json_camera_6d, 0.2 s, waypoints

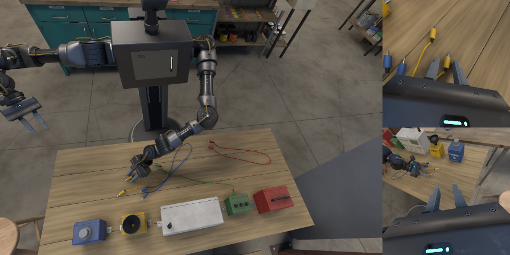R -604 9 751, 46 83 31, -71 55 -43, 30. L -316 259 983, -64 68 36, -58 -73 37, 31. Camera 1020, 12 -52 -85
{"right": {"position": [-0.604, 0.009, 0.751], "rotation": [0.533, 0.024, -0.846, -0.713, 0.551, -0.434], "gripper": 0.030}, "left": {"position": [-0.316, 0.259, 0.983], "rotation": [-0.510, -0.027, -0.860, -0.577, -0.730, 0.366], "gripper": 0.031}}

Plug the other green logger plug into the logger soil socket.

{"right": {"position": [-0.604, 0.008, 0.751], "rotation": [0.533, 0.024, -0.846, -0.713, 0.551, -0.434], "gripper": 0.030}, "left": {"position": [-0.316, 0.260, 0.983], "rotation": [-0.510, -0.027, -0.860, -0.577, -0.730, 0.366], "gripper": 0.000}}
